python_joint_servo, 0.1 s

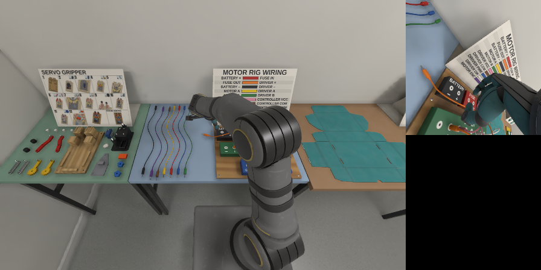R joints -24 23 1 102 -51 54 71, 503 80 149, -16 -32 -93, 92 -38 -3, 12, tips 14 22 91, 14 57 92, 5 36 62. Torso joints 557. Base. Head 0 52. Camera 15 159 703, 62 0 -79, 0 -100 0
arm.servo_j([-0.419, 0.410, 0.011, 1.781, -0.888, 0.936, 1.236])
arm.gripper.move(0.012)
arm.move_thumb(0.014, 0.022, 0.091)
arm.move_index(0.014, 0.057, 0.092)
arm.move_middle(0.005, 0.036, 0.062)
torso.move(0.557)
base.move(0.000, 0.000, 0.000)
head.move(-0.001, 0.907)

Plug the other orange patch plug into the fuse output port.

arm.servo_j([-0.375, 0.465, -0.012, 1.790, -0.820, 0.653, 1.478])
arm.move_thumb(0.014, 0.021, 0.090)
